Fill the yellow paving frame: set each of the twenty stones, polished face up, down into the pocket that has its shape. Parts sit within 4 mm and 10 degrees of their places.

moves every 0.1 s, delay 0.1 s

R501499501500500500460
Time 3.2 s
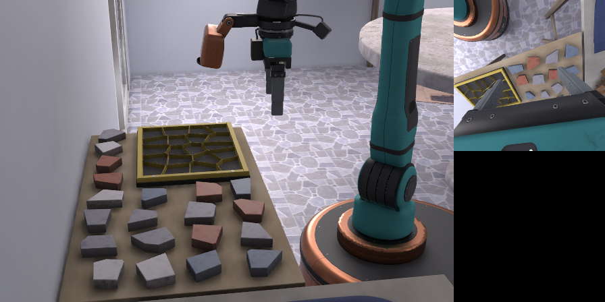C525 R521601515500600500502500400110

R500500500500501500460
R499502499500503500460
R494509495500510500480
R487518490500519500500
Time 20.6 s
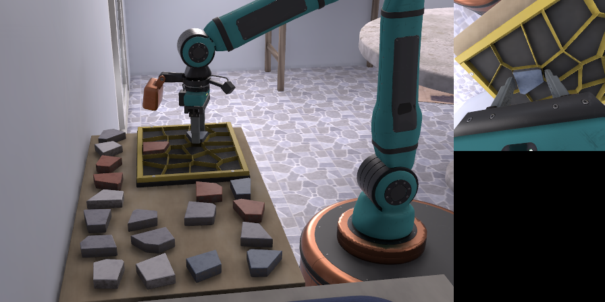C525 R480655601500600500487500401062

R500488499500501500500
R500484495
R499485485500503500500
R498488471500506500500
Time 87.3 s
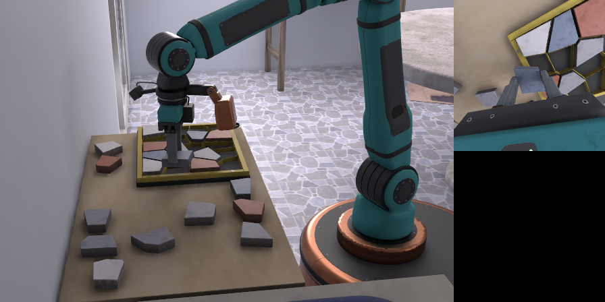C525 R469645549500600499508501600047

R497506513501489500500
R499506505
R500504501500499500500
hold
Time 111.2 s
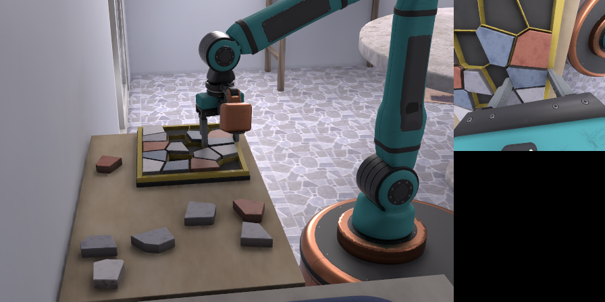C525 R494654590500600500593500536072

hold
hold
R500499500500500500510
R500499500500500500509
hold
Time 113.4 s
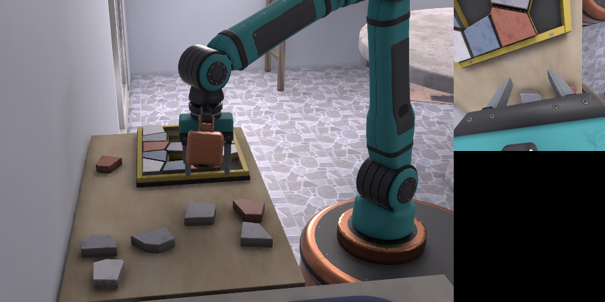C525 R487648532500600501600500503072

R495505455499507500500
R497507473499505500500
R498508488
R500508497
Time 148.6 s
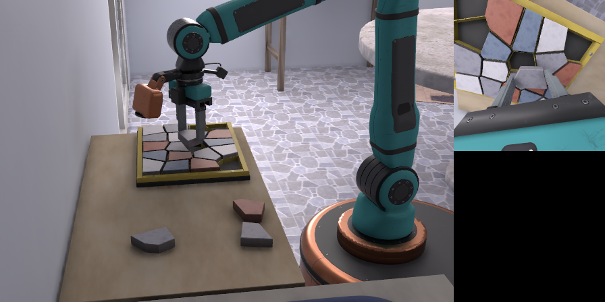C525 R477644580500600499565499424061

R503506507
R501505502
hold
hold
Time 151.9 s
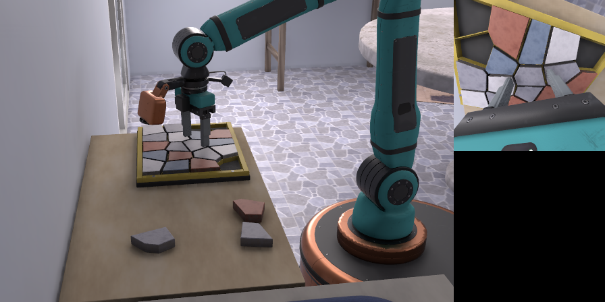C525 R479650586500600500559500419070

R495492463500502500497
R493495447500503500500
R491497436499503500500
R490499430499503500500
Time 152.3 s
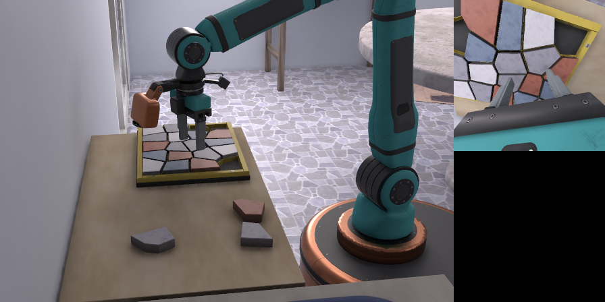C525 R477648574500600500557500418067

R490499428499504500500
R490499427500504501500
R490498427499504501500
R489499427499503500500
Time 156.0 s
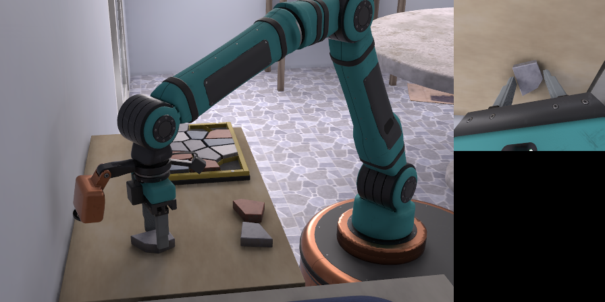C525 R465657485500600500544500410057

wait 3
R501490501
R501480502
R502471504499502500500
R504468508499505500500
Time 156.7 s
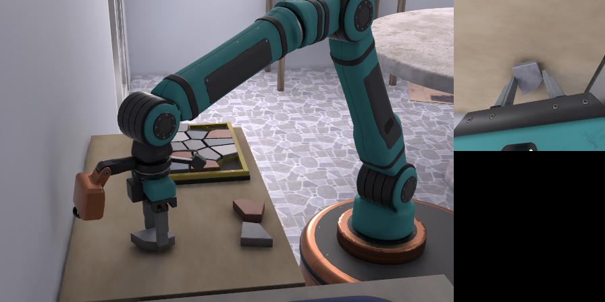C525 R465654485500600500544500410053

R510473520500513500500
R516480533500523500500
R522488548500533500500
R526492557500539500500
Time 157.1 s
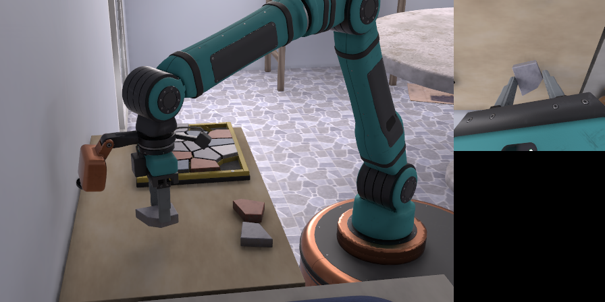C525 R468645491500600500530500405053

R529496561500543500500
R531498563501544500500
R531498564501545500500
R531498564501545499500
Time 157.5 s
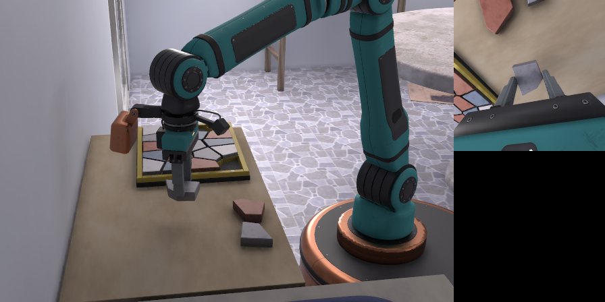C525 R478644513500600499477499403053

R530498564500545499500
R530499563501544500500
R530499563501544500500
R529499562501543500500
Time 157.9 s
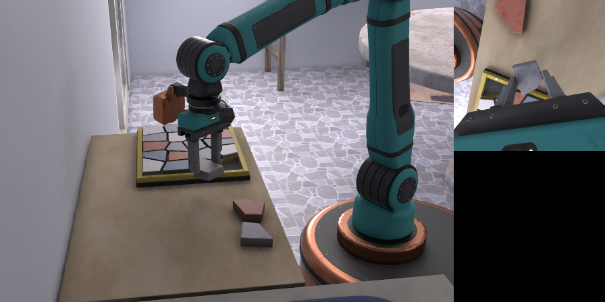C525 R488644536500600499427499432053

R526500555501539499500
R522501546501532499500
R515504531501521500500
R509506518500512500500
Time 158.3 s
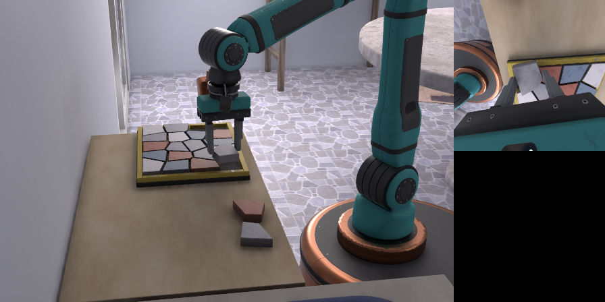C525 R498644557500600500403500476053

R503506507
R501505502
hold
hold
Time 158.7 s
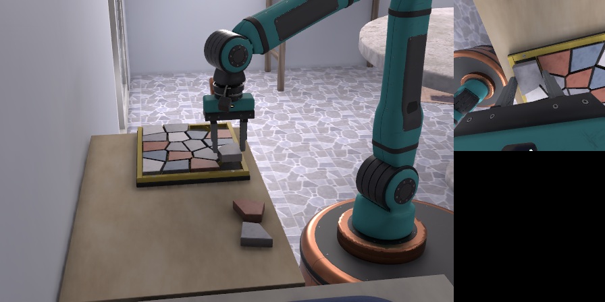C525 R499647562500600500401500487053

R501499501
hold
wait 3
R501503500
R501507500
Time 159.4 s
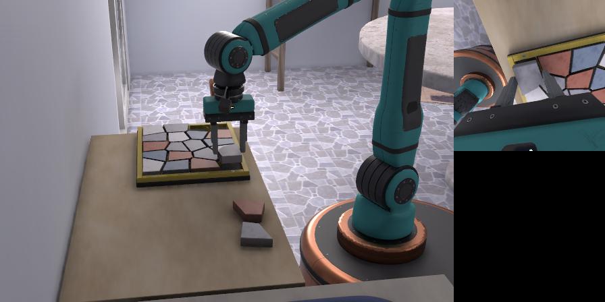C525 R499648562500600500401500487053

R501510500
R501510501
R501508501
R501505501
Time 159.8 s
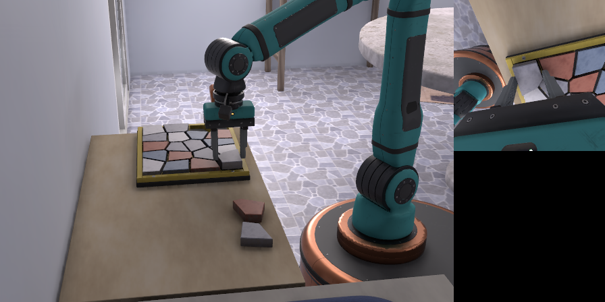C525 R500652562500600500401500487053

hold
hold
hold
R500499500500501500510
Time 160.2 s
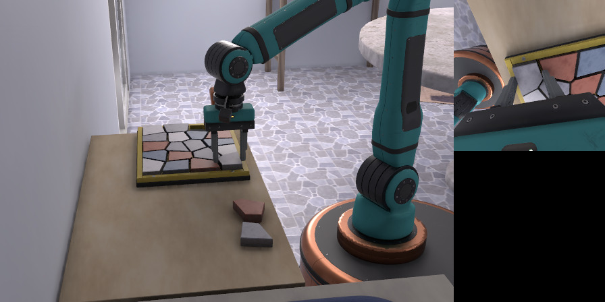C525 R500653562500600500401500487053

R500499500500501500509
R501499501
hold
R501498501
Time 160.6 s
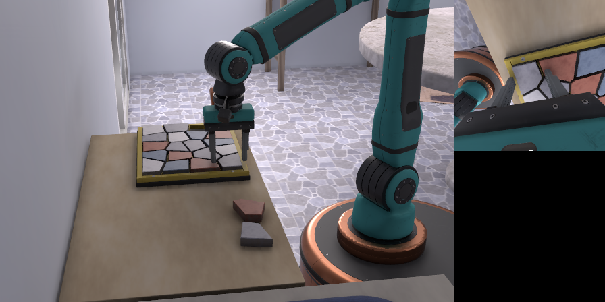C525 R499653561500600500401500487062

R501495500
R501492500
R501489498500499500500
R502488492
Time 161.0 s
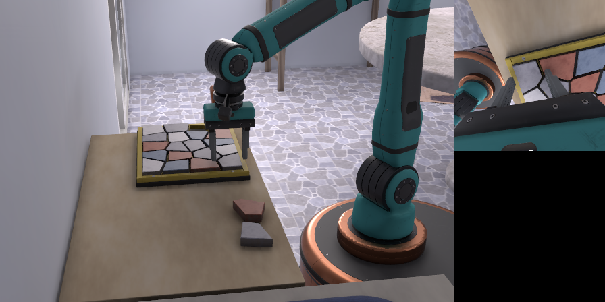C525 R500651561500600500401500487062

R503490478500498500500
R506493463500496500506
R507496447500495500500
R509497436500494500500
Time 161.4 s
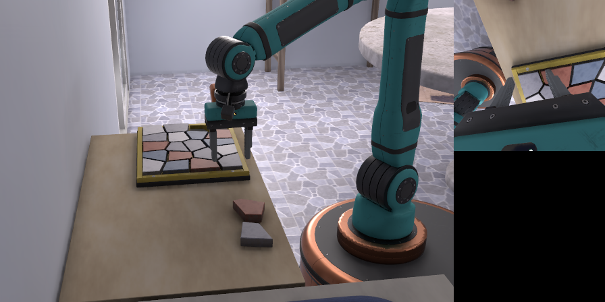C525 R501648554500600500401500485065

R510498430500493500500
R511498428499493500500
R510498427499493500500
R510499427499493500500
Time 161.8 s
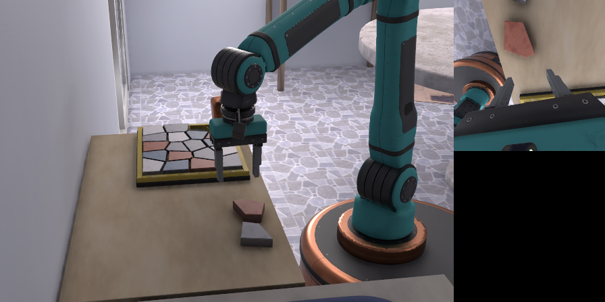C525 R504648529500600501403500477068

R510500427499493500500
R510500430499493500500
R509501438499494500500
R507503448499495500500
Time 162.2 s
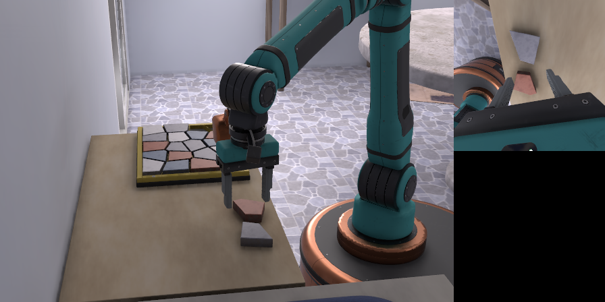C525 R508648499500600501406500467068

R505505466499497500500
R503507481499498500500
R502507493
R501507499
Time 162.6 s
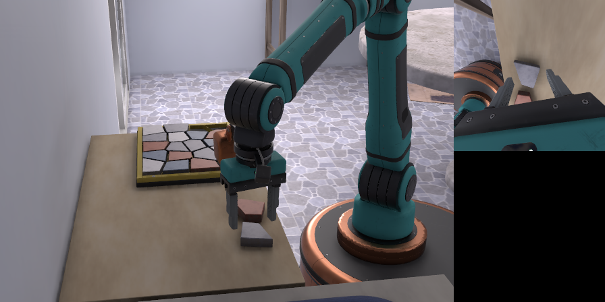C525 R510651487500600500407500463068

R501505501
hold
hold
hold
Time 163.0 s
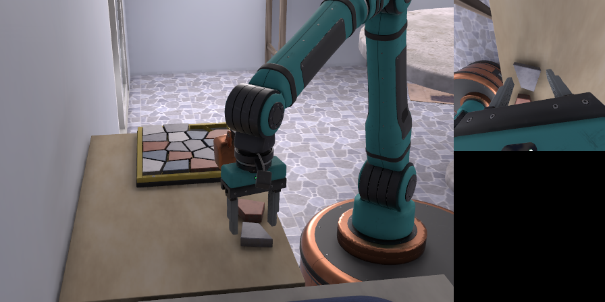C525 R510653487500600500407500463068

R501503501
R501508501
R501511501
R501510500
R501506500
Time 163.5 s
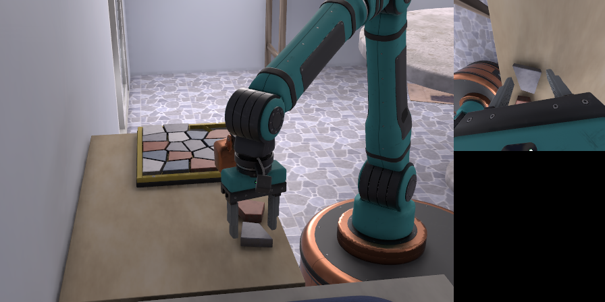C525 R510655487500600500407500463068

R501503501
hold
hold
hold
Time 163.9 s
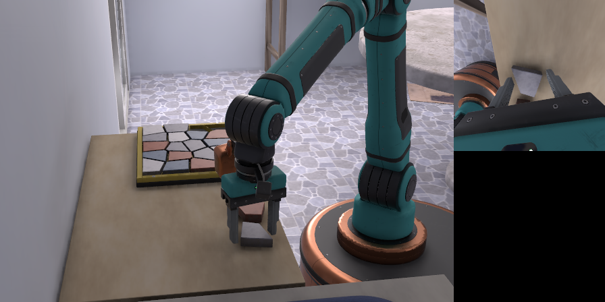C525 R510658487500600500407500463068

R500498501500500500481
hold
hold
hold
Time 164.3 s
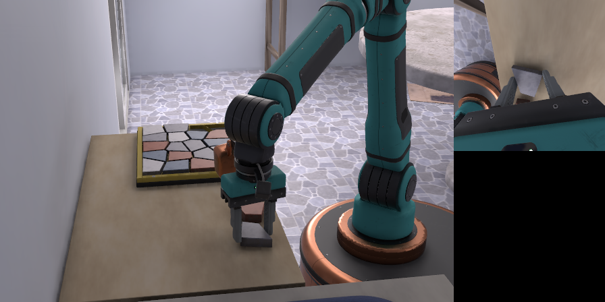C525 R510658487500600500407500463053

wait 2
R501490500
R501481501
R501472504500498500500
R500469509500494500500
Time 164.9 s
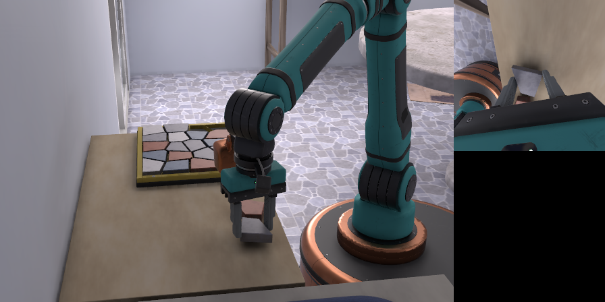C525 R510655487500600500407500463053

R498473522500485500500
R497480536500475500500
R496488552500464500500
R494493561500457500500
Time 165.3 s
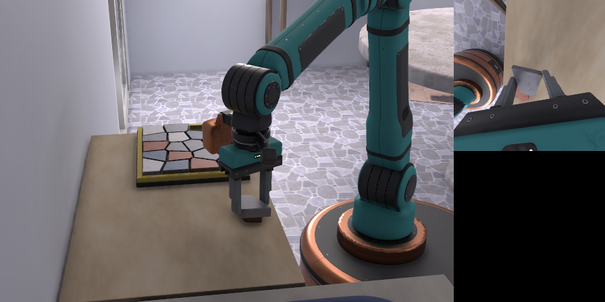C525 R509646494500600500415500447053

R493497567500453500500
R493498569500452501500
R493498570500451501500
R494498570500451501500
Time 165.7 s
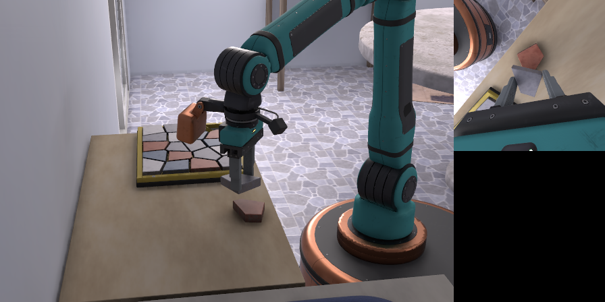C525 R506645520500600500465500406053

R494498570500451500500
R493499570500451501500
R493498570501450501500
R493498570501450501500
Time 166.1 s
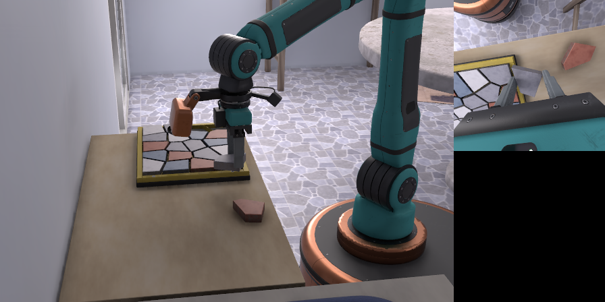C525 R503645546500600499528499404053

R493498569501450500500
R493499569500451500500
R493498568500452500500
R494498568500453501500
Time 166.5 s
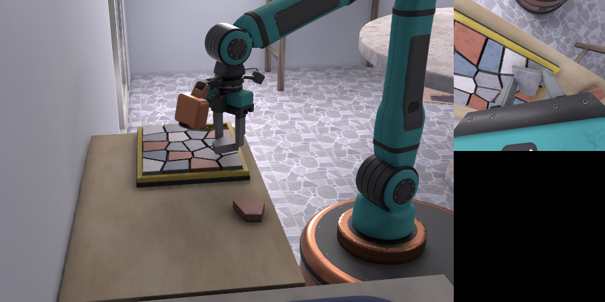C525 R499645572500600499580499440053

R493498567501453501500
R493499566501453501500
R493499566501453500500
R493499565501454500500
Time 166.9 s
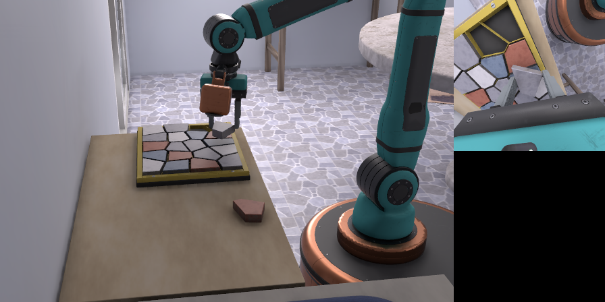C525 R497645593500600499599500489053

R494500560501457500500
R494502552501463500500
R496503538501473500500
R497505523501484500500
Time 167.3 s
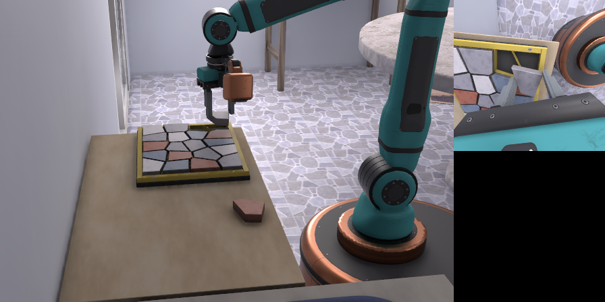C525 R494645618500600499588500547053

R499506510501492500500
R500506503
R500504500
hold
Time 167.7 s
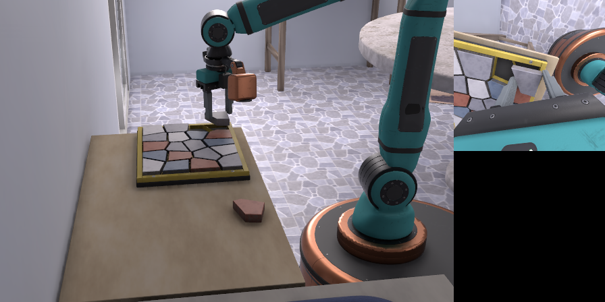C525 R493648622500600500583500557053

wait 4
R501499499
hold
R501499499
hold
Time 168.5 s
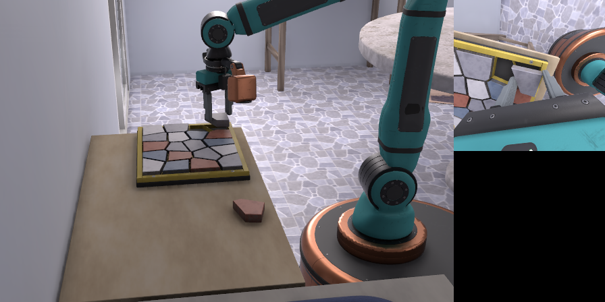C525 R493648621500600500583500556053

hold
R501504500
R501509500
R501513500
R501512500
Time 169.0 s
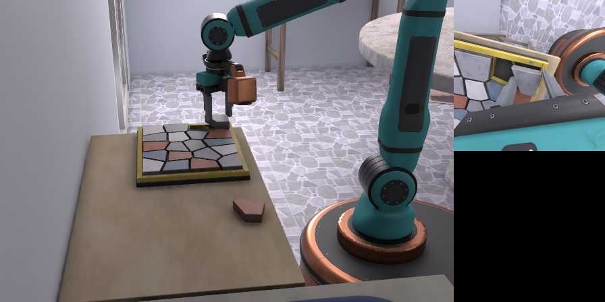C525 R493650621500600500583500556053

R501509500
R501506500
hold
hold
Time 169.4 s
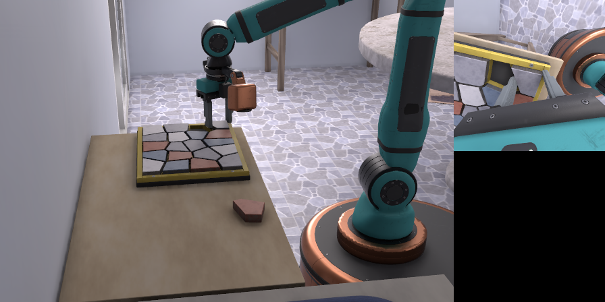C525 R493654621500600500583500556053

hold
R501499500500500500510
R501499500500500500509
hold
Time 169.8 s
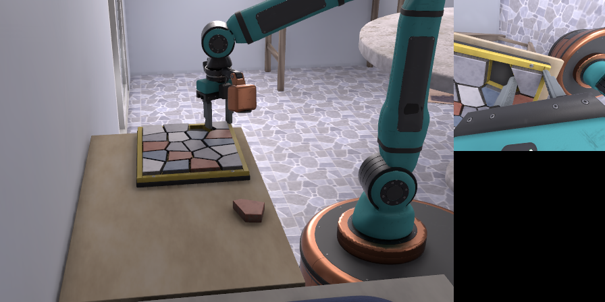C525 R493655621500600500583500556054

hold
R500497500
R500493500
R501488498
R502485495
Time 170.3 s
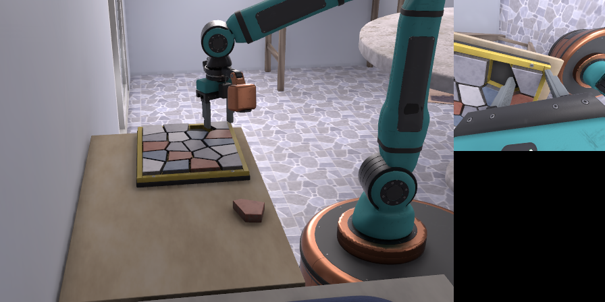C525 R493654621500600500583500556062

R504485484500501500500
R505488470500502500500
R508492453500503500510
R510495438500503500500
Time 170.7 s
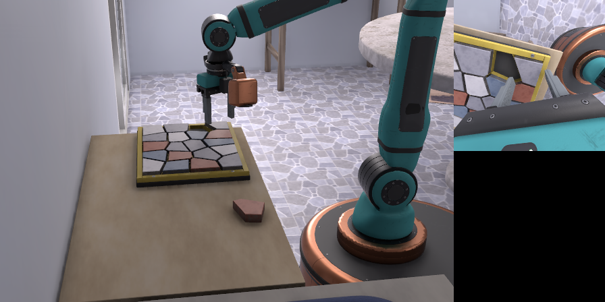C525 R494649616500600500583500555062

R512497429500504500500
R512499425499504500500
R512499424499504500500
R512499424499503500500
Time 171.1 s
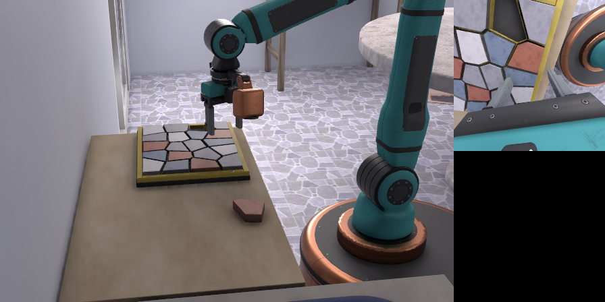C525 R498648591500600501586499551072

R512499423499503500500
R512500423499504500500
R513500424499504500500
R512499424499504500500
